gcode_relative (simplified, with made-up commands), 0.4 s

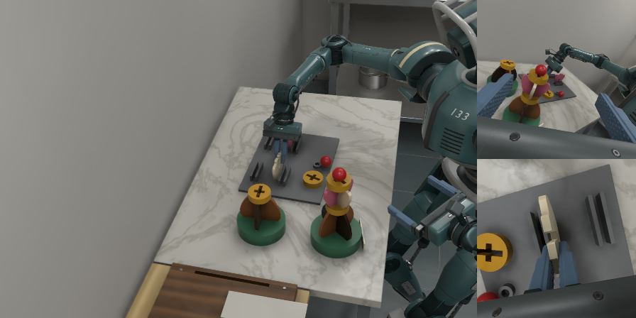R 492 -255 66, 20 28 -94, 80 -60 0, 8. L 360 256 318, 27 -96 -7, -94 -28 18, 110. Base. Camera 931 1029 1206, -18 -75 -64, -96 29 -7

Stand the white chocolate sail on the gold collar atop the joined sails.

T1 G91 G1 X-0.1 Y0.4 Z16.8 A0.0 B0.0 C0.0 S5.3
